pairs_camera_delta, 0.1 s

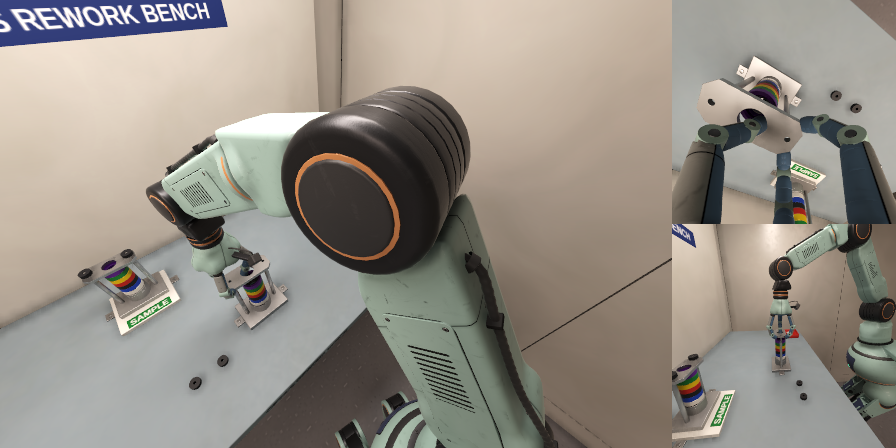R -244 132 561, -1 70 71, -72 49 -49, 40, tips 0 -28 146, 23 14 146, -25 14 146. Base. Camera 1515, 0 -71 -70

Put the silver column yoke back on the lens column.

position x=+1 y=+1 z=+0 rotation rx=+0.0 ry=-0.4 rz=-0.4 grip=-15 thumb thumb_x=+0 thumb_y=+14 thumb_z=-5 index index_x=-14 index_y=-10 index_z=-7 middle middle_x=+15 middle_y=-11 middle_z=-7 | base forward=+0 left=+0 turn_left=+0.0
